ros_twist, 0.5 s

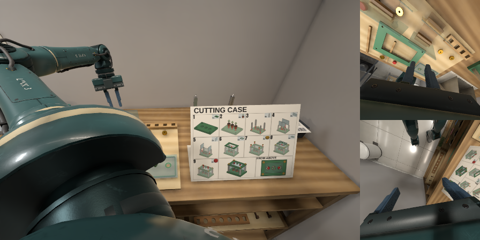R 329 -125 383, 0 0 -100, 0 100 0, 110. L 169 661 211, -6 -30 -95, 98 -20 0, 26. Base. Head 53 38. Camera 81 69 540, 47 62 -62, 80 -61 0

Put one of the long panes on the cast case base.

right_twist: {linear: {x: 0.000, y: 0.000, z: 0.000}, angular: {x: 0.00, y: 0.00, z: 0.00}}
right_gripper: {position: 0.110}
left_twist: {linear: {x: -0.157, y: 0.107, z: -0.032}, angular: {x: 0.31, y: 0.04, z: 1.10}}
left_gripper: {position: 0.026}
cmd_vel: {linear: {x: 0.000, y: 0.000}, angular: {z: 0.000}}
head: {pan: 0.00, tilt: 0.00}
